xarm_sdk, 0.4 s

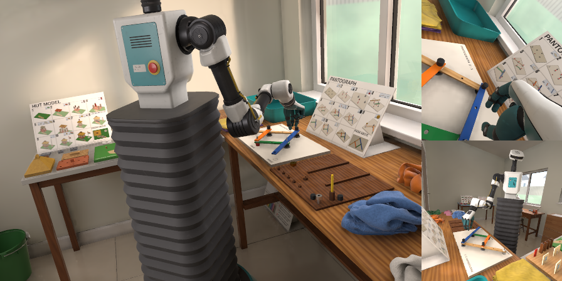R 482 -317 108, 3 0 -100, 98 -18 3, 25, tips 14 27 124, 24 67 125, 6 67 125, -10 40 66, -21 40 59. Base. Camera -1045 -725 634, 83 45 -34, 44 -89 -12
arm.set_servo_cartesian([481.8, -316.8, 107.6, 178.4, -0.4, 79.4])
arm.set_gripper_position(222)
arm.move_thumb(14.4, 26.9, 123.9)
arm.move_index(24.0, 66.8, 125.1)
arm.move_middle(6.3, 67.0, 124.8)
arm.move_ring(-10.3, 40.4, 66.2)
arm.move_little(-21.3, 39.7, 59.0)
base.move(0.0, 0.0, 0.0)

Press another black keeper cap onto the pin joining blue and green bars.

arm.set_servo_cartesian([391.9, -322.1, 108.0, 179.8, -0.1, 81.1])
arm.set_gripper_position(221)
arm.move_thumb(14.5, 27.3, 123.9)
arm.move_index(23.9, 66.1, 125.2)
arm.move_ring(-10.3, 40.5, 65.9)
arm.move_little(-21.4, 38.6, 60.0)
